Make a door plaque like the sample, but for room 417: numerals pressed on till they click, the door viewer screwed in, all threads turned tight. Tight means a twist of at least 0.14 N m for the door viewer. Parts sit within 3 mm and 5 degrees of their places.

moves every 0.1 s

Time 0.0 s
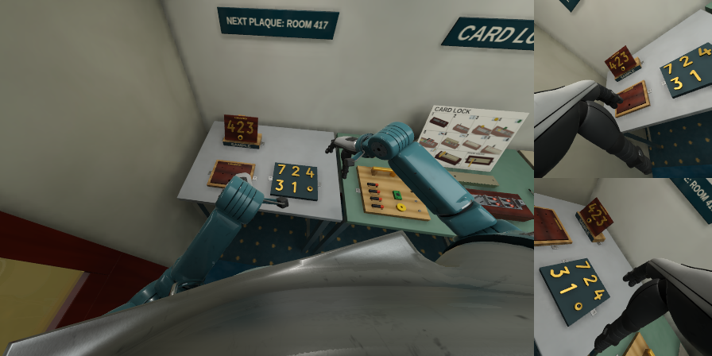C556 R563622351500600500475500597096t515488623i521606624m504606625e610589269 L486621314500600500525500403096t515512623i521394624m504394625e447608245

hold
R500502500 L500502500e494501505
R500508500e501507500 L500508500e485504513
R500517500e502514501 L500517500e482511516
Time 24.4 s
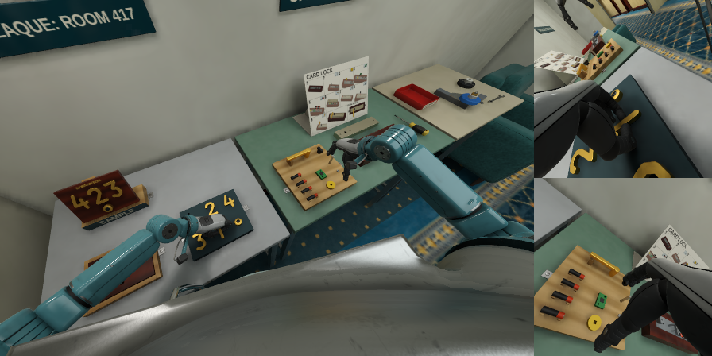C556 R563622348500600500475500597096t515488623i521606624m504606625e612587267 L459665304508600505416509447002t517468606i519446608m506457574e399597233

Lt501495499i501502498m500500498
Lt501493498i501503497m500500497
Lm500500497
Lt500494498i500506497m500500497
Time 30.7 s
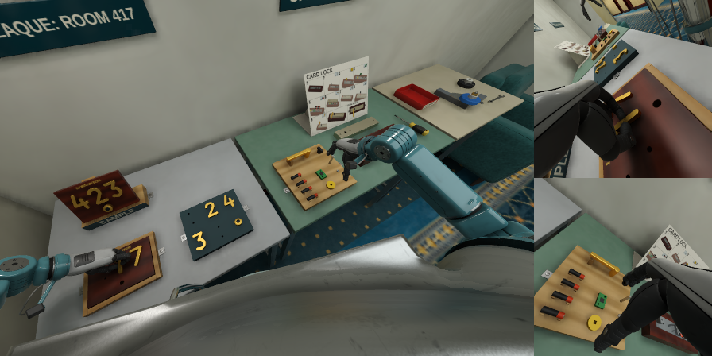C556 R563622348500600500475500597096t515488623i521606624m504606625e612587268 L380664276508600506417510446001t518466606i519445608m507455563e379577212

L500497500t500502500i500498500
L500496500t501503500i500498499
L499495499500500501500t501503500i500497499
L498495499499500502500t500504500i499494500m500501504
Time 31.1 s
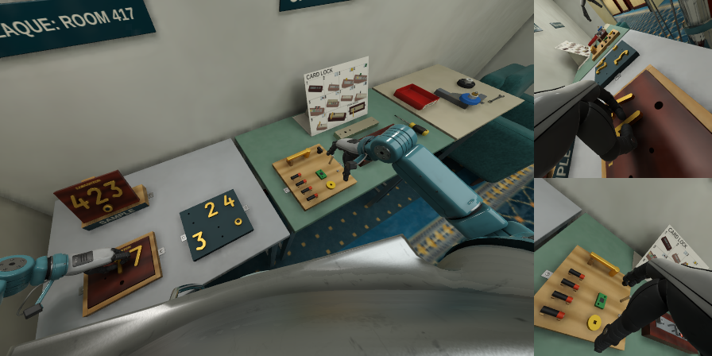C556 R563622348500600500475500597096t515488623i521606624m504606625e612587267 L380663276507600506417509446005t518469606i519442608m507455563e378576212

L497496499498500502500t499501500m500500506
L496497499498500502500t499499500m500500506
L495497498498500502500m500500506
L495498497498500503500m500501505
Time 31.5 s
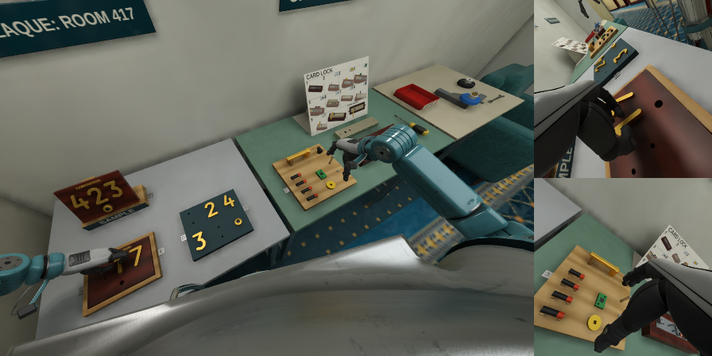C556 R563622348500600500475500597096t515488623i521606624m504606625e612587267 L378661275504600503416505445008t517470606i518437608m507456570e377574211

L495499498498500503500
L495501498498500503500m500500502
L496501498498500502500
L497502498
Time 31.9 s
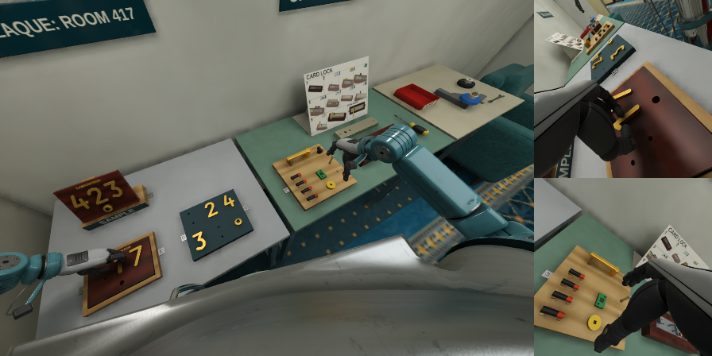C556 R563622348500600500475500597096t515488623i521606624m504606625e612587267 L376661274500600500416501445007t517469606i518437608m507457574e376572211

L498503499499500501500
L499505500
L500505501
L500506500
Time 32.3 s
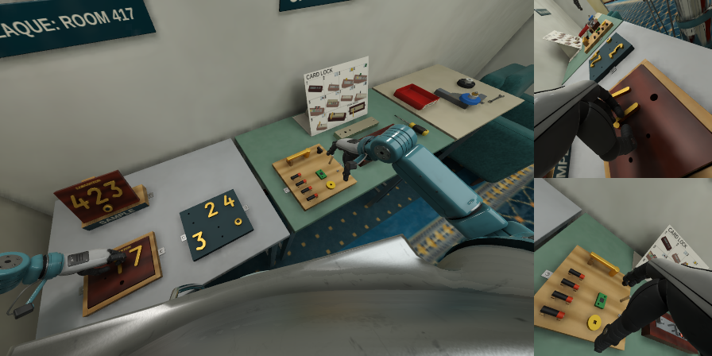C556 R563622348500600500475500597096t515488623i521606624m504606625e612587268 L375662274500600500416499445007t517469606i518438607m507457574e376573212

L500508499i499499501
L500509499i499498502
L499511499
L498512498i499497504
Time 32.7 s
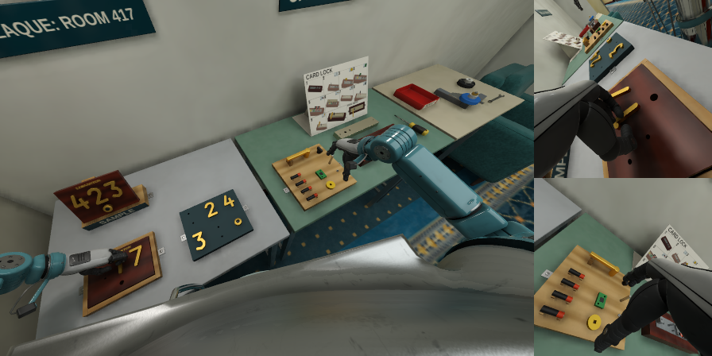C556 R563622348500600500475500597096t515488623i521606624m504606625e612587268 L376663275500600500416500445006t517469606i519439604m507457574e377575213

L498513498i498496505
L498515498i498495506
L498517498i498494507
L498501501500500500500i497492509
